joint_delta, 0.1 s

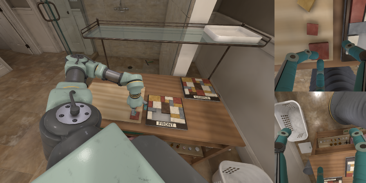R joints 90 59 -77 131 -124 125 119, 367 -264 235, 0 0 -100, 0 100 0, 142, tips 0 -82 147, 71 41 147, -71 41 147. L joints 65 74 -87 132 -138 95 4, 322 341 62, 0 0 -100, 90 -44 0, 45, tips 0 65 146, 11 -7 140, -12 -6 139. Torso joints 326. Base. Head 47 46. Camera 79 60 622, 47 51 -72, 73 -68 0

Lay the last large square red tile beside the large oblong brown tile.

R500500500499500500500500 L503552476522507466281498t500501500i498501500m502501500 B500500500
